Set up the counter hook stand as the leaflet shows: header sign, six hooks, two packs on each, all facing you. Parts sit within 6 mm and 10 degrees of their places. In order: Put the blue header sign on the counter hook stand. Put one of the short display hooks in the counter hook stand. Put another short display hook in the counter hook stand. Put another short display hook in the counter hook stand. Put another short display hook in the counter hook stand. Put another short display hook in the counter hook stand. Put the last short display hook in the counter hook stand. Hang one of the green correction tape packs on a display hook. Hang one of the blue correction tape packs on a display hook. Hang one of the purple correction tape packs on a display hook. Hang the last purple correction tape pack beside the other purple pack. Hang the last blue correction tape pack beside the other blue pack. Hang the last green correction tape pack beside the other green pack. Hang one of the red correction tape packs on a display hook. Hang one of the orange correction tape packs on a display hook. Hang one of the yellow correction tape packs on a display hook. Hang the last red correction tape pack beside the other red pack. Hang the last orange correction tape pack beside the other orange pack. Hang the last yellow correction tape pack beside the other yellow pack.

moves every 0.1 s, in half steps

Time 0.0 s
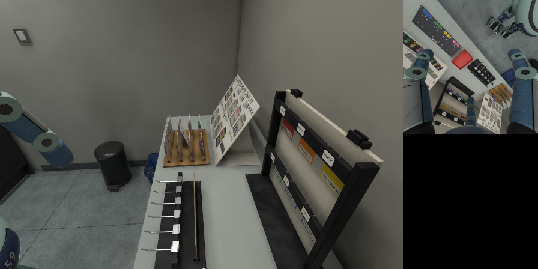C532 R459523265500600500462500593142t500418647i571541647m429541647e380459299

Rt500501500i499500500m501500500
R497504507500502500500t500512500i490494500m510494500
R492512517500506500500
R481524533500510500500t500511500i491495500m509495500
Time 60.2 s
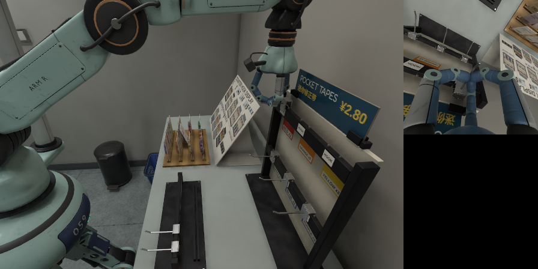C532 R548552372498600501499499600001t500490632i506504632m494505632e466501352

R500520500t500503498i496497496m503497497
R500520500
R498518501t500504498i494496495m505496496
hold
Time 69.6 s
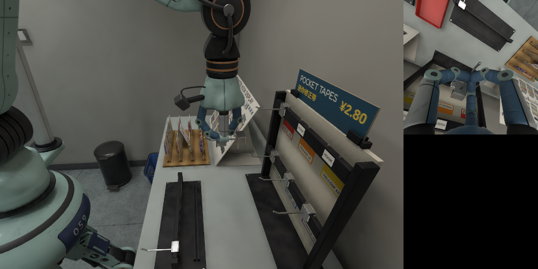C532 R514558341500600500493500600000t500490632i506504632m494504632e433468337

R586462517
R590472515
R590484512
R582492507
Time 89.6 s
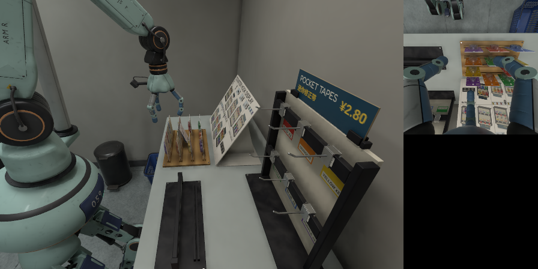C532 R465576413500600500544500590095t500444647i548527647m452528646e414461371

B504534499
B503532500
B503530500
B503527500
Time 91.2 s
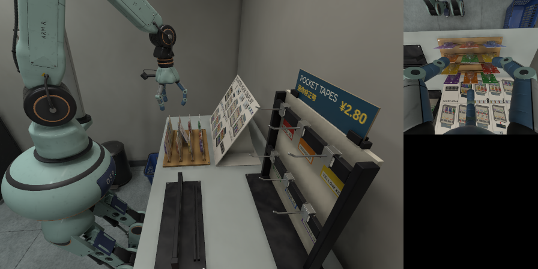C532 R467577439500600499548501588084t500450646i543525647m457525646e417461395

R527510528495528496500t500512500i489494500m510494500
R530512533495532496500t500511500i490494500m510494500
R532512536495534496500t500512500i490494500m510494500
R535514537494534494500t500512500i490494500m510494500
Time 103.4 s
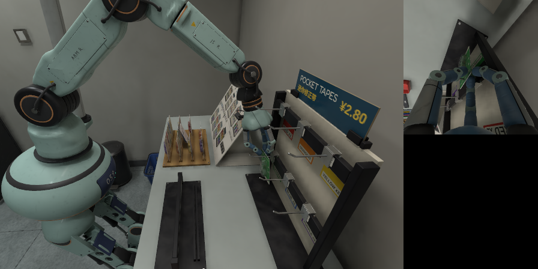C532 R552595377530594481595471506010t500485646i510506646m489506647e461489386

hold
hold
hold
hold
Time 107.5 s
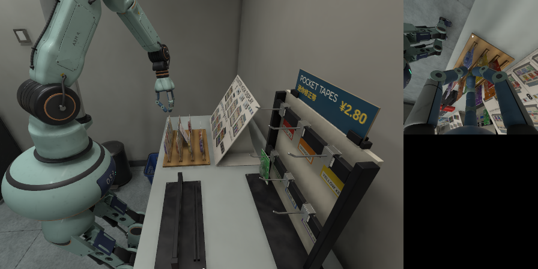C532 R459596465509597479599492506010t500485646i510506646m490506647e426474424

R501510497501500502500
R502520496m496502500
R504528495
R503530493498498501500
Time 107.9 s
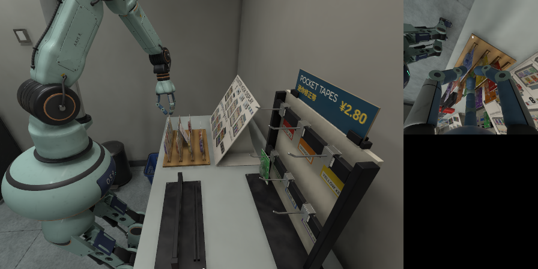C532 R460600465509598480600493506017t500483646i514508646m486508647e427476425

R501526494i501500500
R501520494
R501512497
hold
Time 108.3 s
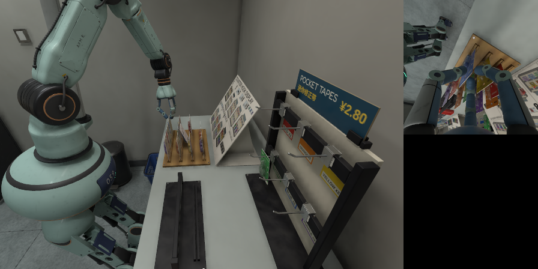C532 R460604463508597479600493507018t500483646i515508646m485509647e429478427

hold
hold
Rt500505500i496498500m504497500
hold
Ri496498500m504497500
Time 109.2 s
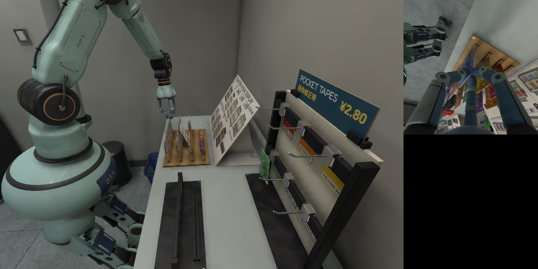C532 R460604464508597479599493507003t500491647i509506647m492506648e429478427

hold
Rt500503499i498498499m503497499
Rt500509496i492495494m510493495
Rt500515493i486491489m517490490
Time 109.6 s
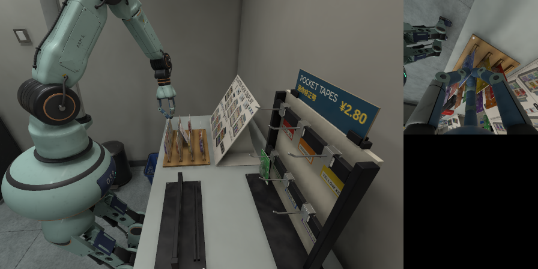C532 R460604464508597479600493507000t500491647i506504647m493504647e429478427

Rt500517491i482489486m520488486
R500494500
R500484500
R497464499
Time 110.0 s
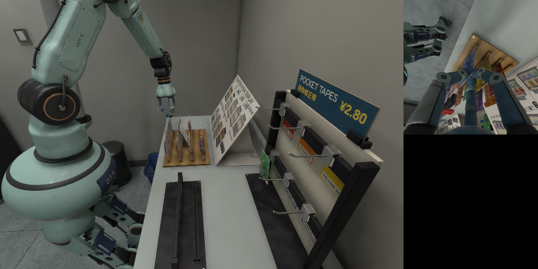C532 R460601463508597479599493507000t500492647i505504646m494504646e428477426

R497444499
R500424500
R500404500
R499396498
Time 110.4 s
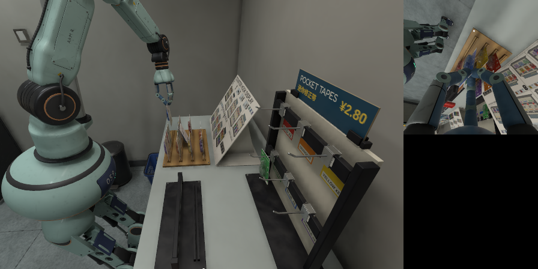C532 R460586463508598480599493507000t500492647i505504646m494504646e423470418

R502400496
R511422479
R525452453
R539478426499502503500
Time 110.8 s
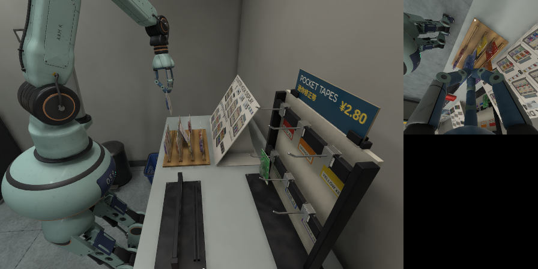C532 R462569458508598480599493507000t500492647i505504646m494504646e418464408

R548494411
R550502403
R551504401498500501500
R551504401
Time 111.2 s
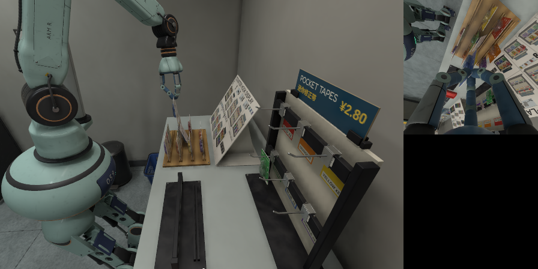C532 R474569435506598480600495506000t500492647i505504646m494504646e417462398

R553504400498502501500
R551504401
R553506400498500501500
R550510400
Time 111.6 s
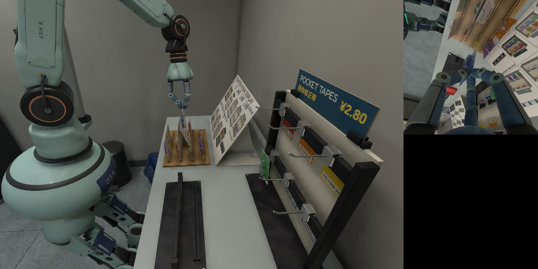C532 R483570416505598480600496506000t500492647i505504646m494504646e418461392

R551514401498500501500
R551520401
R552526403
R551532404497500499500
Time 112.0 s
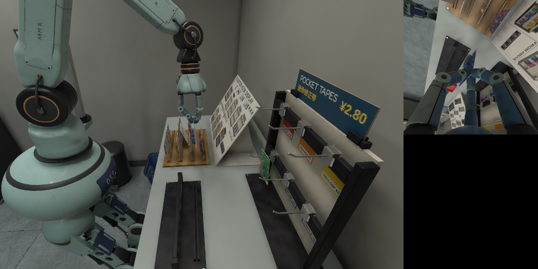C532 R494574395504598480600497506000t500492647i505504646m494504646e424463388

R549538405497500502500
R548540408
R548542408
R548544408
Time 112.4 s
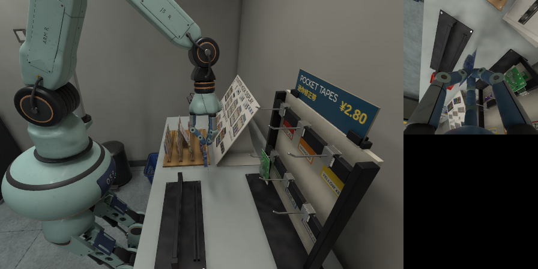C532 R505583372502598480600499505000t500492647i505504646m494504646e435468384

R548544408498502501500
R551542411
R554540414
R561534431
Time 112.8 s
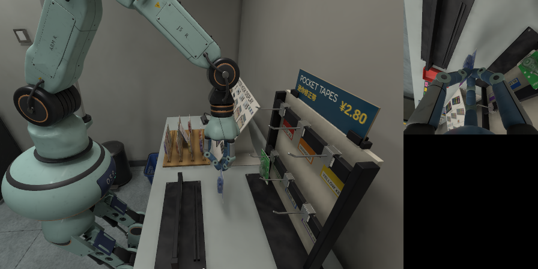C532 R516591353501598480600500505000t500492647i505504646m494504646e447476377

R569524456
R568514481498500501500
R553506495
R533502500499500498500
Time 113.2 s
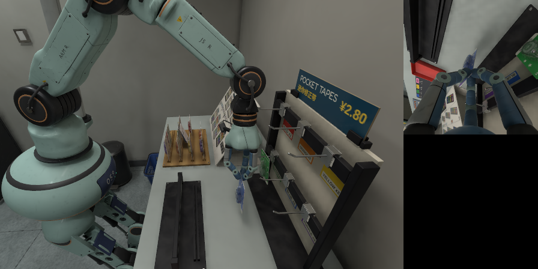C532 R529594348500598479600501504000t500492647i505504646m494504646e457485374

hold
R503500501
hold
hold
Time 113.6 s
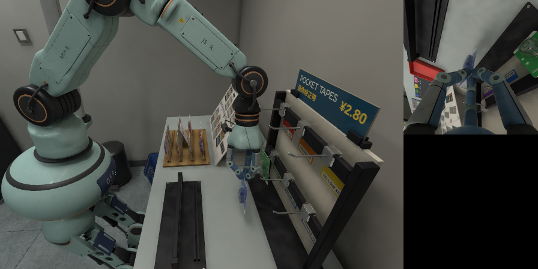C532 R530594349501598479600500504000t500492647i505504646m494504646e458486374

R511494503
R525488506499498503500
R538486507500498507500
R541486509498500508500
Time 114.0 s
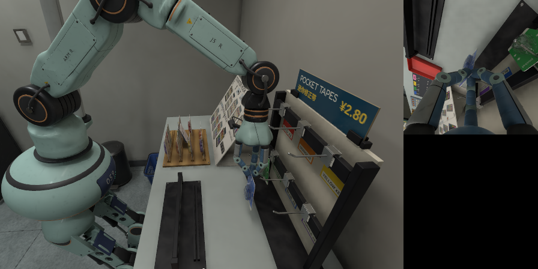C532 R535592349498598479600503505000t500492647i505504646m494504646e461489374

R535494506
R523504502
R516510499
R517510501501500497500
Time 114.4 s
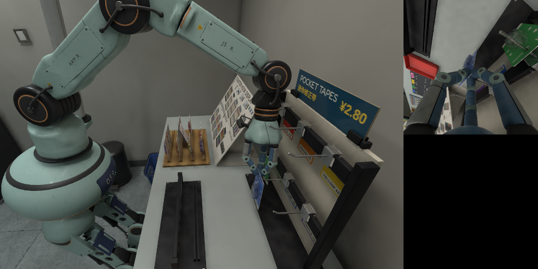C532 R541592350496598478600505505000t500492647i505504646m494504646e465494374

R517512501501500494500
R517508501500500493500
R513506501501500490500
R513504501501498487500
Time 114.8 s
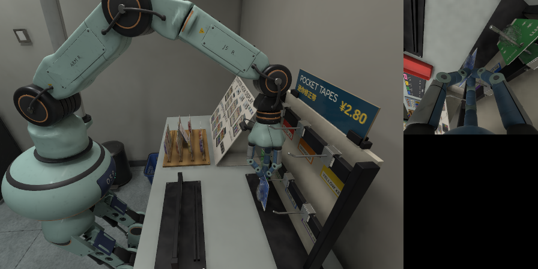C532 R545594351502598479600499505000t500492647i505504646m494504646e466496374

R512502500501500487500
R512500500500500488500
R511500503500500488500
R511502503501500487500
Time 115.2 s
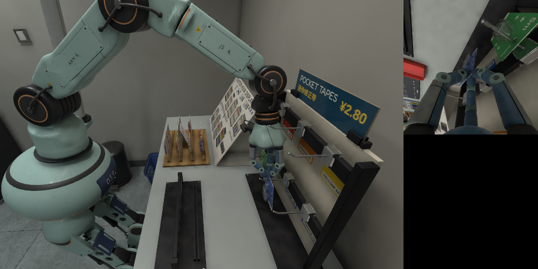C532 R547594351510597479599491505000t500492647i505504646m494504646e465494374

R510502501501500487500
R512500500501500487500
R513500501501500487500
R513502501503500489500
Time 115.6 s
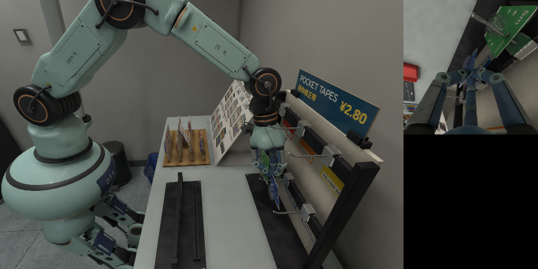C532 R550594351520596480598480505000t500492647i505504646m494504646e463492374

R510502501503498489500
R510502501500498488500
R510502501500500488500
R510502501501500490500
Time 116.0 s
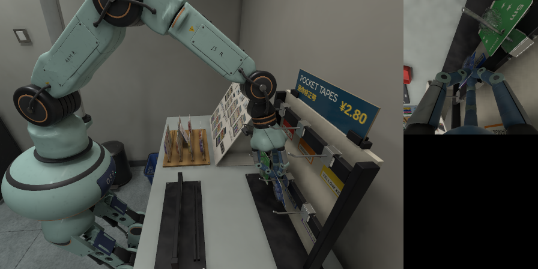C532 R553595351528594480596473505000t500492647i505504646m494504646e463491374

R506502501501500494500
hold
hold
Rt500499498i502500500m501499498
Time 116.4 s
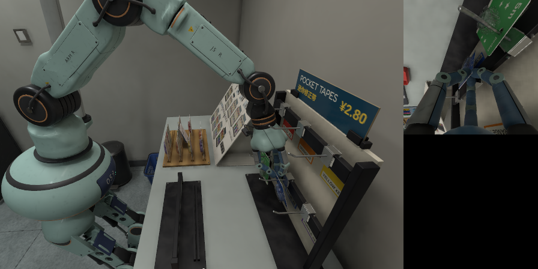C532 R553595351530594481595471505000t500492647i505504646m494504646e462491374

Rt500495499i505502501m495502500
Rt500495499
Rt500494499m495501501
Rt500494500m496501501
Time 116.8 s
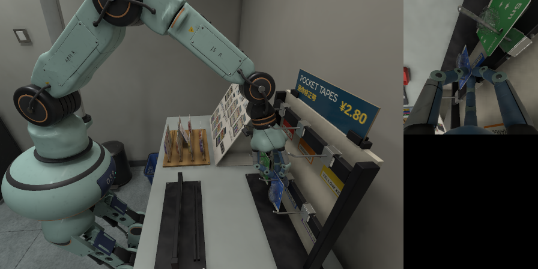C532 R553595351530594481595471505009t500485645i510506647m490506646e462491374

Rt500497501m499500501
Rt500500501
Rm501500500
hold
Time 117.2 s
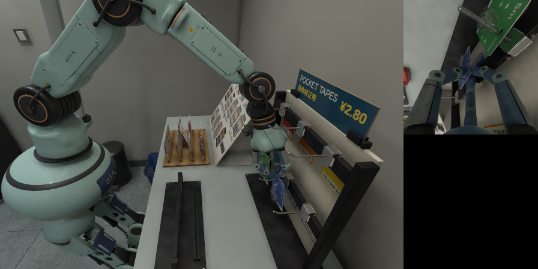C532 R553595351530594481595471505011t500484646i510506647m489506647e462491374

hold
hold
hold
hold
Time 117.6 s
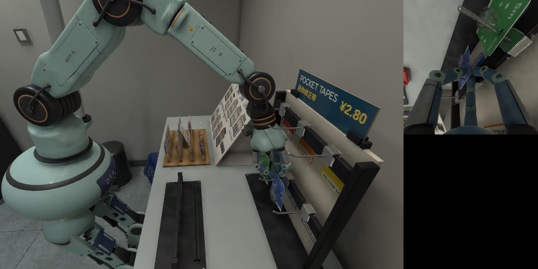C532 R553595351530594481595471505010t500484646i510506647m489506647e462491374

hold
hold
hold
hold
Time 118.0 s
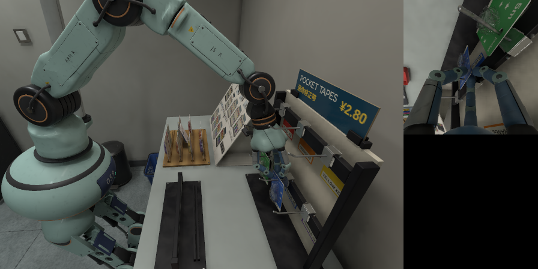C532 R553595351530594481595471505010t500484646i510506647m489506647e462491374

R499488503
R500478507
R499476510
R498480508
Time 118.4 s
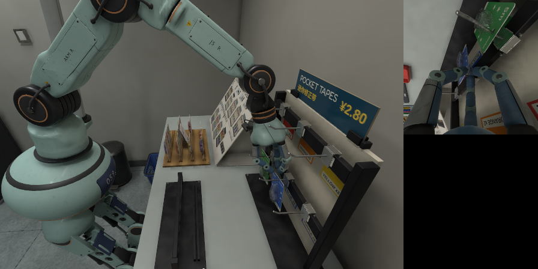C532 R553591353530593481595471505010t500484646i510506647m489506647e461489375

R496488505
R491494501499500503500
R472498496500500507500
R449498494499500510500
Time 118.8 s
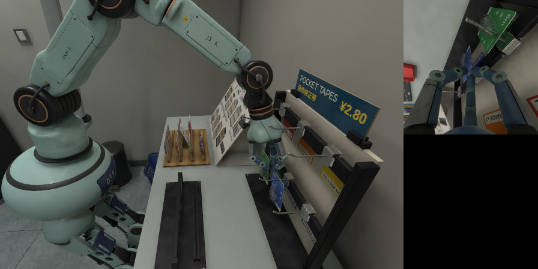C532 R549589353527594481596474505010t500484646i510506647m490506647e459487375

R425498493498500515500
R410498495498498520500
R403496504498498520500
R404496520498500520500
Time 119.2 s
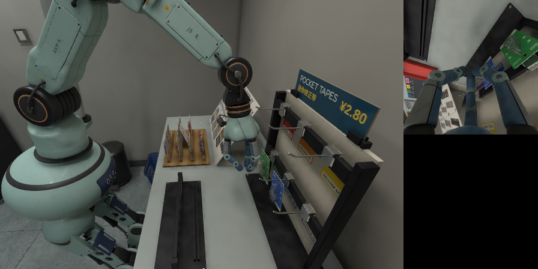C532 R529589353515597480599486507010t500484646i510506647m490506647e451479376

R422496552500500514500
R442498581498500508500
R459498597
R465496602
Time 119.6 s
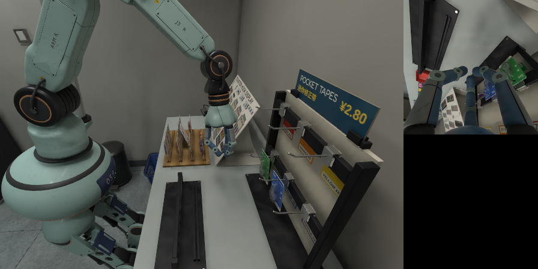C532 R517588371510597478599491507010t500484646i510506647m490506647e444473382

R469496600502500503500
R467498601
R468498603
R468498603
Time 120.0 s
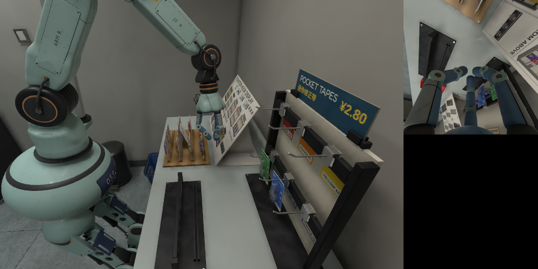C532 R510588393509597479599492507010t500484646i510506647m490506647e440471390

R469498600
R469498600
R469496600
R470500595
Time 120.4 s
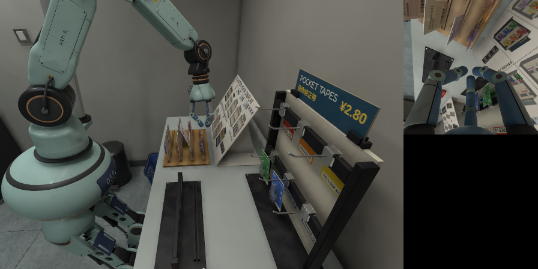C532 R503587415509597479599492507010t500484646i510506647m490506647e438471398

R475518580
R481536559503500501500
R490540532
R497534511
